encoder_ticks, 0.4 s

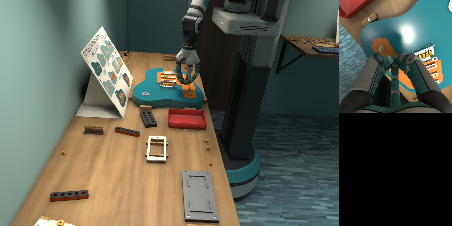R joints -54 47 99 -1 35 140, 385 443 99, 1 0 -100, 7 -100 1, 13, tips 0 -14 146, 13 -3 146, 8 12 146, -10 11 147, -14 -6 146. Torso joints 830. Base. Camera 600 1634 600, -11 -87 -49, -99 9 7
1435,2577,3170,2039,2442,3645,13,0,-14,146,13,-3,146,8,12,146,-10,11,147,-14,-6,146,830,0,0,2048

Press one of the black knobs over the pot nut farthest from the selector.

1389,2617,3117,2047,2455,3677,0,0,-2,139,-4,-1,136,-1,-3,136,3,-4,135,2,4,135,831,0,0,2048
